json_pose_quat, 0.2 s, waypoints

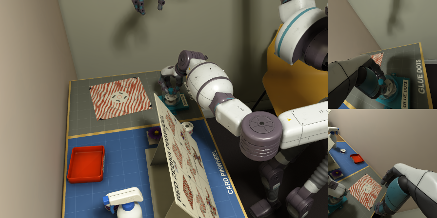R 517 -653 422, 0 0 -100, 100 0 0, 64, tips 21 15 153, 30 100 155, 6 100 155. L 511 -471 92, -1 1 -100, -35 94 1, 13, tips 21 -43 153, 30 -76 154, 6 -76 154. Base. Camera 1068 479 986, -35 -65 -68, -88 48 -1
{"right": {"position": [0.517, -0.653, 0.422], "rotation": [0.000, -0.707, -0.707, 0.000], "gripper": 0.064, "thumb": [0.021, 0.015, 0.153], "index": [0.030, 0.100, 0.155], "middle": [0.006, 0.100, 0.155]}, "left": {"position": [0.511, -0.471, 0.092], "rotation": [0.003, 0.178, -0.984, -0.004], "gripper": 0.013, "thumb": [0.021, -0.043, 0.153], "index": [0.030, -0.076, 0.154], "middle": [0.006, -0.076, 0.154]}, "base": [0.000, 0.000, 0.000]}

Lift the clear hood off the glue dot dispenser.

{"right": {"position": [0.516, -0.653, 0.422], "gripper": 0.066, "thumb": [0.021, 0.014, 0.152], "middle": [0.006, 0.102, 0.155]}, "left": {"position": [0.511, -0.471, 0.099], "gripper": 0.000, "thumb": [0.024, -0.062, 0.145], "index": [0.029, -0.061, 0.149], "middle": [0.006, -0.069, 0.151]}}
